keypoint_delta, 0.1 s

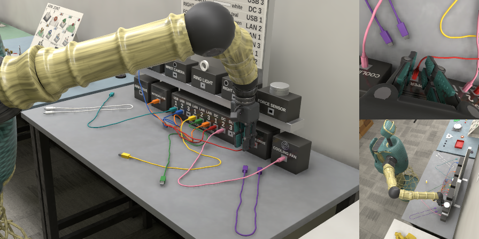R 224 686 1412, 7 100 6, -64 0 77, 22. Camera 751, 1 39 92, 100 -1 0

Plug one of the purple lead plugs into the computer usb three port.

R475482473528501484467501520
